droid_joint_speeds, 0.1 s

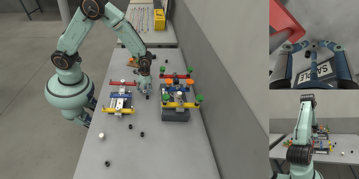R joints 4 27 109 1 34 -27, 447 -30 32, 1 0 -100, 93 37 1, 34, tips 0 -25 147, 22 12 147, -22 12 147. Torso joints 246. Base. Camera 450 -675 723, -8 68 -73, 100 8 -3

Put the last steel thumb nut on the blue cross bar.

[0.00, 0.09, -0.02, 0.00, -0.07, 0.00, 0.79, 0.000, -0.038, 0.020, 0.039, 0.029, 0.020, -0.039, 0.030, 0.020, 0.000, 0.000, 0.000, 0.00]
